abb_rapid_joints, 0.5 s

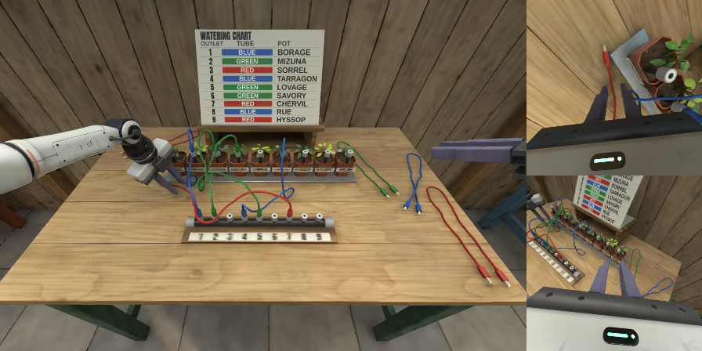R joints 40 98 -45 110 124 -32 -36, 514 -379 286, 70 45 -56, 54 -84 0, 24. L joints 80 34 -102 50 -78 57 -104, 643 290 30, 20 -17 -97, 86 -44 25, 30. Torso joints 406. Base. Head 0 45. Camera 151 0 577, 70 0 -71, 0 -100 0
T_ROB_R: MoveAbsJ [40.3,98.4,-45.3,110.4,123.5,-32.1,-35.9], vmax, fine, tool0;
T_ROB_R: g_MoveTo 24.4;
T_ROB_L: MoveAbsJ [79.6,33.6,-102.4,50.1,-77.7,56.8,-104.0], vmax, fine, tool0;
T_ROB_L: g_MoveTo 30.4;
Set_torso [406.3];
Set_base [0.0,0.0,0.0];
Set_head [0.1,45.4];

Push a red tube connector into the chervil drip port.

T_ROB_L: MoveAbsJ [79.6,33.5,-102.4,50.1,-77.7,56.8,-104.0], vmax, fine, tool0;
T_ROB_L: g_MoveTo 0.4;
